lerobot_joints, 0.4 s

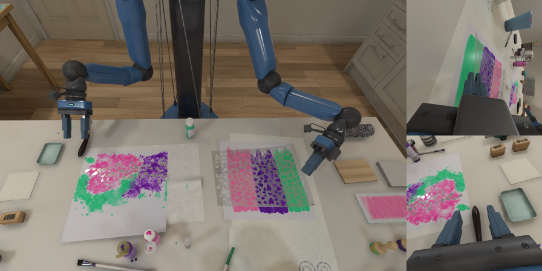R joints 39 -6 132 27 -83 151, 467 -400 73, 76 -4 -65, -5 -100 0, 50. L joints 39 28 78 56 -94 -11, 615 410 48, 59 -59 -56, 2 -68 73, 3. Torso joints 511. Camera 918 9 687, -58 6 -81, 5 100 4
{"right_j1.pos": 38.9, "right_j2.pos": -5.7, "right_j3.pos": 131.9, "right_j4.pos": 26.7, "right_j5.pos": -83.4, "right_j6.pos": 151.5, "right_grip.pos": 53, "left_j1.pos": 38.8, "left_j2.pos": 27.9, "left_j3.pos": 78.0, "left_j4.pos": 55.8, "left_j5.pos": -93.7, "left_j6.pos": -11.2, "left_grip.pos": 3, "t1.pos": 510.8}

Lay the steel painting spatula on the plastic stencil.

{"right_j1.pos": 36.9, "right_j2.pos": -6.1, "right_j3.pos": 125.1, "right_j4.pos": 26.2, "right_j5.pos": -76.4, "right_j6.pos": 149.4, "right_grip.pos": 44, "left_j1.pos": 38.8, "left_j2.pos": 27.9, "left_j3.pos": 78.0, "left_j4.pos": 55.8, "left_j5.pos": -93.7, "left_j6.pos": -11.2, "left_grip.pos": 42, "t1.pos": 510.8}
